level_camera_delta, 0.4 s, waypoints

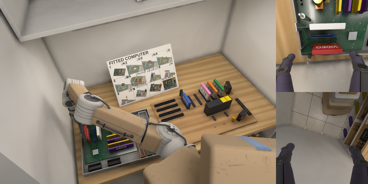R 639 627 114, 0 100 0, -53 0 85, 126, tips 0 -74 146, 0 74 147. L -372 897 603, 0 100 0, 24 0 -97, 126, tips 0 74 146, 0 -73 147. Base. Camera 1006, -6 73 68, 100 9 0

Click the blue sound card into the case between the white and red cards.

R499500501 L501501499500500500500t500500500i500500500
